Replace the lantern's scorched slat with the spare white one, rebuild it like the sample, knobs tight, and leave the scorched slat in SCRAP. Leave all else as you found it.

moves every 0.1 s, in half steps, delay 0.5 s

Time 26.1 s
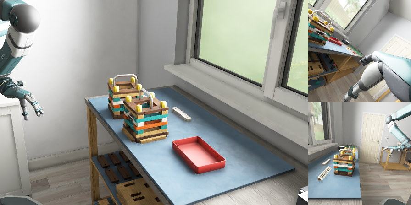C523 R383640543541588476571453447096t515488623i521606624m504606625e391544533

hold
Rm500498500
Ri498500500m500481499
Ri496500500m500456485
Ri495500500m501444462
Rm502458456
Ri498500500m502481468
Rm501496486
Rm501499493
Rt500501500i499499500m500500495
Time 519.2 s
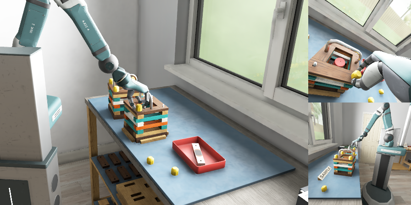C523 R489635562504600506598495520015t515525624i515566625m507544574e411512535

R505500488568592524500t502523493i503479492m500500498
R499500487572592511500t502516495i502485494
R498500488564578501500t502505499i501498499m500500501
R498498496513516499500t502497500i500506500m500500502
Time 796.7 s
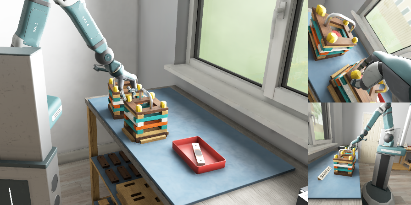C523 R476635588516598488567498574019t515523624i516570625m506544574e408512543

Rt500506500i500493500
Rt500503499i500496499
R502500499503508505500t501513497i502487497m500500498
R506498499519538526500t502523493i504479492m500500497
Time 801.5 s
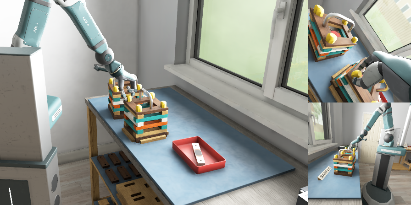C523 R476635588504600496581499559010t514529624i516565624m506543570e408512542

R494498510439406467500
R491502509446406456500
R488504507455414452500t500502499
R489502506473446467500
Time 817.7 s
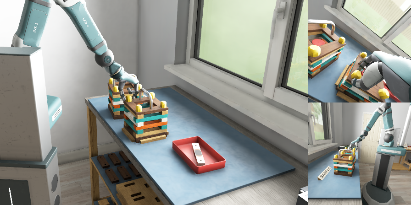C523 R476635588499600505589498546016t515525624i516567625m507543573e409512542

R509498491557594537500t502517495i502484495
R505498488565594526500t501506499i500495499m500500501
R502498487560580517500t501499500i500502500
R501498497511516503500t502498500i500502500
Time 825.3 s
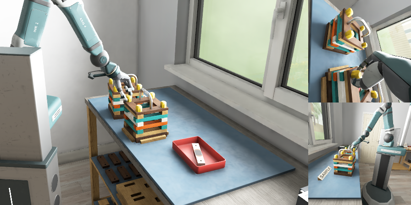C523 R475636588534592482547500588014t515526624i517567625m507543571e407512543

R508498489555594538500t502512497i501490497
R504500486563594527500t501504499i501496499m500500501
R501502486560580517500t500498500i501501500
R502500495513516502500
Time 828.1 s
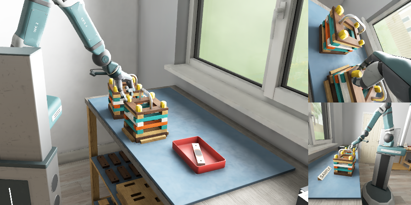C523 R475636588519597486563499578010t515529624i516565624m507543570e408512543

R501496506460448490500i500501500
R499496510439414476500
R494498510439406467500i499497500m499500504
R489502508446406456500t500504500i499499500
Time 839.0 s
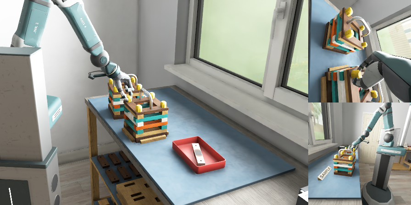C523 R475636588533593482548500588011t514528623i516565624m506543568e408512543

R504498491538562520500
R502498492541562516500t511519494m500501499
R502496492535548510500t507509498i501491497
R502496495518526504500t501498501i500501500m500500501
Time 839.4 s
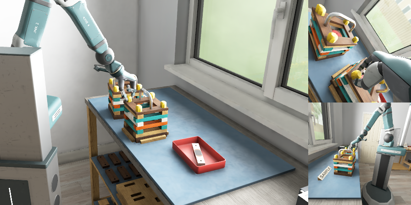C523 R476636588506600493577500563010t508529623i515564624m506543565e409512543

R501498502494490497500t501496501i500503500m500499501
R500498509465452487500
R499498510450426480500
R496500509449418473500
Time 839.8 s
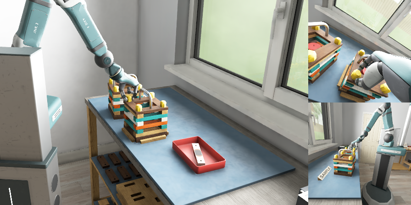C523 R476636588495597522597500523008t506532622i516564624m506545563e409512542

R490500508455418463500i500499500
R488502507460420456500
R489502506471440464500i500498500
R495502503486472483500
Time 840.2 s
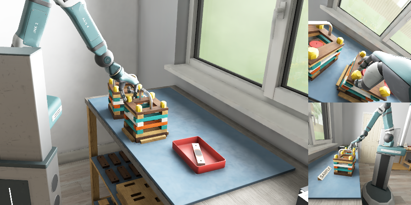C523 R476636588497600509592499540013t507527623i516567624m506544564e409512542

hold
R500500500500500500500i500498500
hold
Rt500499499i500499499
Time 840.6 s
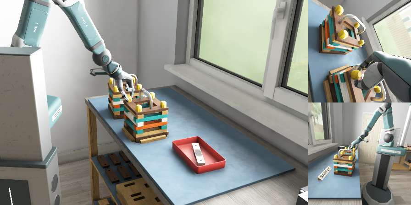C523 R475636588528594483553499585013t507527623i515567624m506544564e408512543

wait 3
R500488500i501500500
R500468500
R500444500t500500501
R503422501t502498501i499501501m500500502
R523428513497500504500t505497502i499503501m500500506
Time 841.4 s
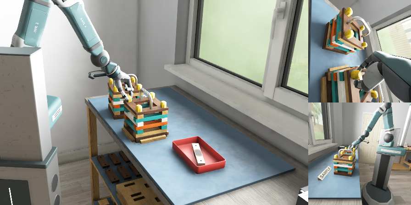C523 R475636588534592482547500588014t507526622i515567624m506544564e408512543

R558454530495502507500t506497501i499504501m500500506
R585480542493502508500t505498501m500500506
R594494547492502511500t503499501m500500505
R584510541492502511500
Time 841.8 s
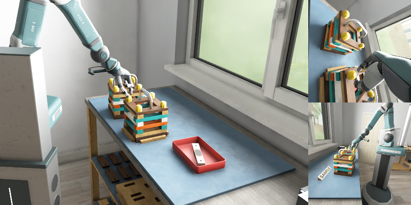C523 R475629588534592482547500588014t507526622i516567624m506544564e402510540

R571530534495502507500t501500500
R549544523497500504500t501500500
R522546511m500500501
R503534501
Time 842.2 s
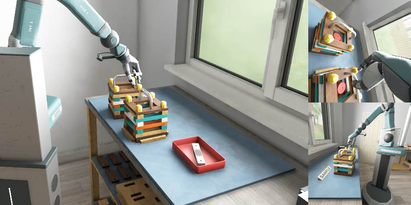C523 R486618594529593478548505588019t513523624i515570625m506544570e403510540

hold
hold
R500500500500500500500
hold
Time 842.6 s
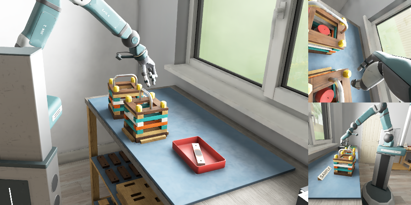C523 R501624601523594474549513586020t514522624i515571625m506543574e419517550

R500508500t500503500i500498500
R500522500t501511498i501490498m500500498
R501532502t501505499i501496499m499500500
R501534502t500498500i500502500
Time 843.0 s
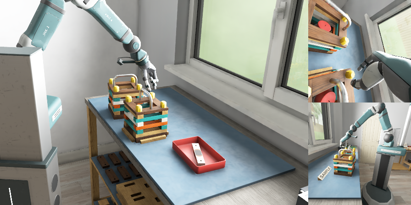C523 R501628601523594474549512587020t515522624i515571625m506543574e421518551

R500526500m500500501
Rt500496501i499504501
R500504500i499501501
hold
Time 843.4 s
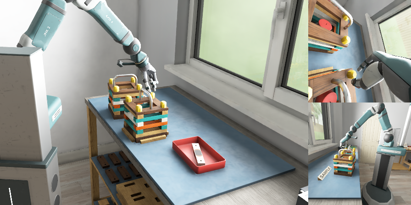C523 R501631601523594474549512587012t515528624i516566624m507543573e422519552

hold
R502498499508522511500t500501500
R504498498517542523500t500507500i500494500
R507498496521552525500t500511500
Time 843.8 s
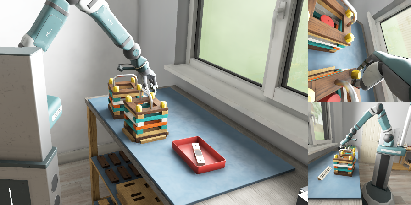C523 R502636601523594474549512587019t515523624i515571625m506543574e425521553

R507498496519550522500t500505500i500494500
R504498498511530512500t500501500i500498500
Rt502510497i502489497m500500499
R500500500500502500500t503520494i503481494m500500497
R500500500503506501500t503527490i504475490
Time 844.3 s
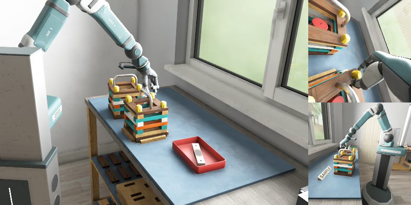C523 R501636601512597477560512579017t515524625i515569626m506543574e426522553

R503500496511526508500m500500497
R504498495521548514500t504526491m500500497
R505498493529560516500i504476491m500500497
R503500489532562512500t507526491m500500497
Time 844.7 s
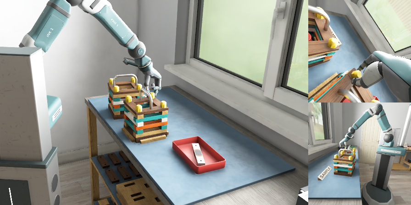C523 R502636601497599485576512564012t514527625i515565626m506543574e427522553

R500500488534560509500
R500500488533556507500t506520494i503482494m500500498
R501500490523536505500t502507499i501494499m500500501
R501500493508512502500t501498500i500501500
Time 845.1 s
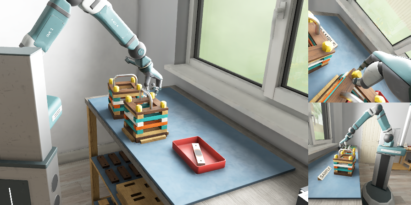C523 R502636601489599495586512550010t512528624i515564625m507543570e427522553

R501500497487482498500t501496500i499503500
R501498502473458497500t501495500i499504500
R501498506468448495500t503495500i500504499m500500502
R499500507470446491500t503498500
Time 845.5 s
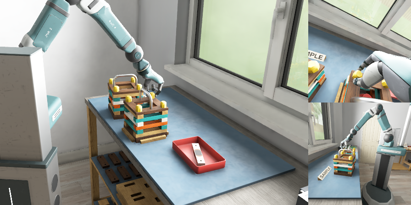C523 R502636601486596525599511511010t510529624i515564625m507544567e426521551

R498500508474448489500t503500500i500501500m500501503
R497498506478456489500t502501500m500500502
R497500504487474493500m500500502
R499500503496490497500m499500502
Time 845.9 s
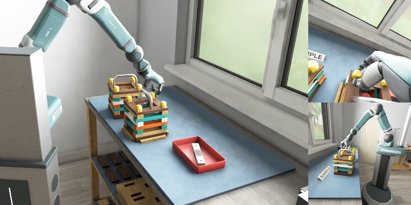C523 R502636601485597518597512519016t511525624i515568626m507544568e426521551

Rm499500502
Rm500500502
R500500500499496498500
R498500501488472491500m500500501
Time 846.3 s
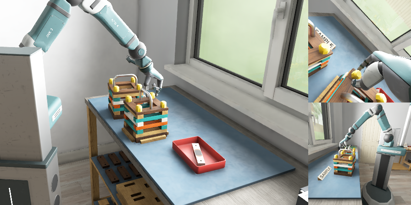C523 R502636601490599493585512552019t514523624i515570625m507544571e427522552

R496500505478446480500t500506500i500493500
R494502506473434471500t501503500i501497500
R491502505476438470500t501510498i501489498m500500498
R495500503485462481500t502518495i503483494m500500497
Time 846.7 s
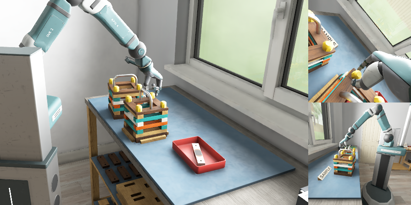C523 R502636601492599491583512555018t515523624i515570626m506543573e427522553

Rt502525492i503478492m500500497
Rt501523492m500500497
R501498502503504501500t501524492i503479492m500500497
R504498500511526512500m500500497
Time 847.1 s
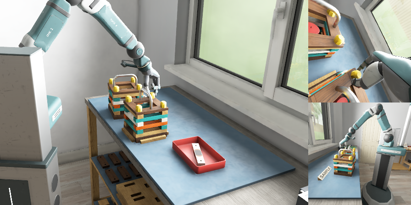C523 R502636601510597477562512578014t515526625i515567626m506543574e426522553

R508496498519550526500m500500497
R510496497525562529500m500500497
R511498494528566526500
R509498491529566520500t507525492m500500497
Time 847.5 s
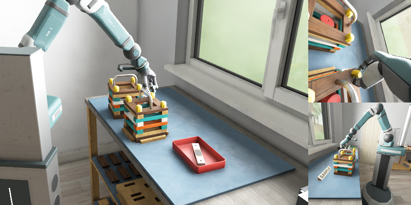C523 R502636601523594474549513586011t516528624i515564625m506543571e425521554

R508498489531566519500
R507498487534566516500t511525492i503480493m500501498
R506500485534562511500t509519495i502485495
R504500486523542508500t504506499i500495499m500500501
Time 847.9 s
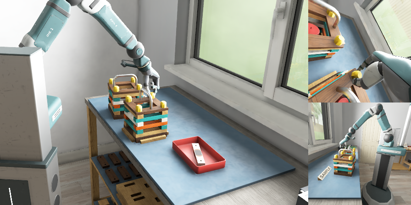C523 R502636602502598482571512570011t512527624i516563624m506543567e426522553

R503500489506512503500t499499500i499501500
R502498499483468493500t498497500i499503500
R499498507463432486500t498497500i500503500
R497500511455414481500
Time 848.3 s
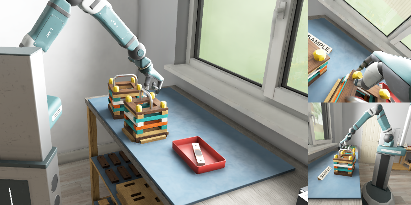C523 R502636602485599508594512532011t508528624i517563625m506544564e427522552

R494500510459412475500t500498500i500501500m500500501
R489502506464414467500t502499500i499501500m500499504
R489502504468422463500t504499500i499502500m500500506
R490500503480450477500t505500500m500500506
